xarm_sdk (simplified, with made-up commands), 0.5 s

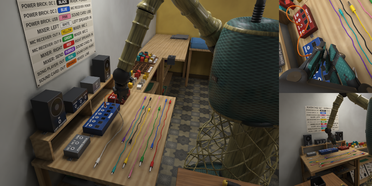R 669 -183 160, -4 -54 -84, -34 80 -50, 12. Base. Camera 741 909 762, -14 -87 -46, -99 15 2
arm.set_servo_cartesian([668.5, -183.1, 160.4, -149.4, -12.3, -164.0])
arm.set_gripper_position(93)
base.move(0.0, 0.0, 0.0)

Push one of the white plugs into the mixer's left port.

arm.set_servo_cartesian([746.2, -111.8, 163.3, -166.9, 14.8, -187.6])
arm.set_gripper_position(0)
base.move(0.1, 0.0, 0.0)
